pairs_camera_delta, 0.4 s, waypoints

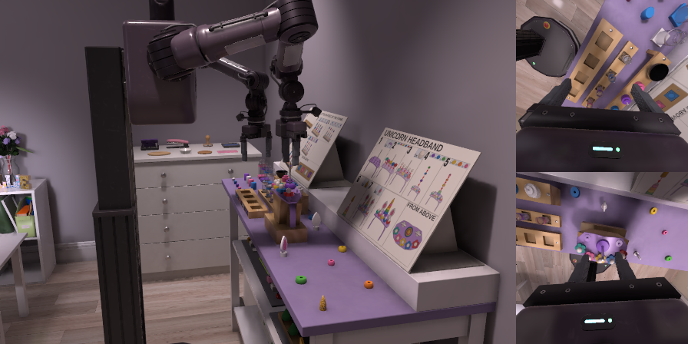R 100 -37 1360, 1 97 23, 45 20 -87, 46. L -5 -61 1706, 1 97 22, 75 -16 64, 110. Base. Camera 514, -1 -97 -23

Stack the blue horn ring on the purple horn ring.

R: position x=+29 y=+2 z=+55 rotation rx=+1.6 ry=+5.6 rz=-2.5 | L: position x=+0 y=+0 z=+1 | base forward=+0 left=+0 turn_left=+0.0
